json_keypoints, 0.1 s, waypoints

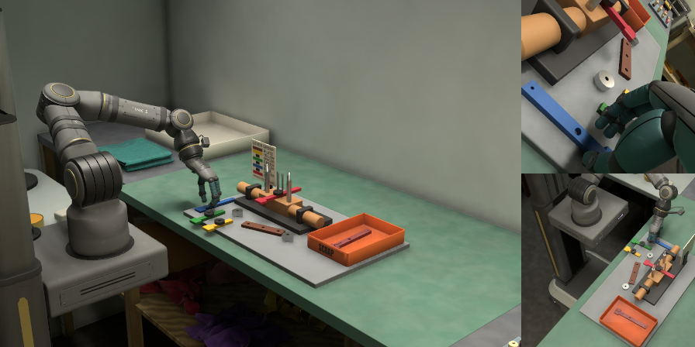R 401 70 35, -1 0 -100, 1 -100 0, 24, tips 13 21 104, 20 57 105, 6 58 105. Base. Camera -522 -1301 711, 59 73 -34, 78 -63 -1
{"arm": {"points": [401.2, 70.7, 154.6, 400.4, 92.2, 34.5, 400.7, 48.3, 34.7], "thumb": [12.8, 21.0, 104.1], "index": [19.9, 57.4, 105.0], "middle": [5.9, 57.7, 105.3]}, "base": [0.0, 0.0, 0.000]}

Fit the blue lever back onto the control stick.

{"arm": {"points": [400.5, 70.4, 144.8, 399.7, 89.5, 24.7, 400.0, 50.6, 24.8], "thumb": [12.8, 24.0, 104.1], "index": [19.9, 54.5, 105.0], "middle": [5.9, 53.8, 105.3]}, "base": [0.7, 0.4, 0.000]}
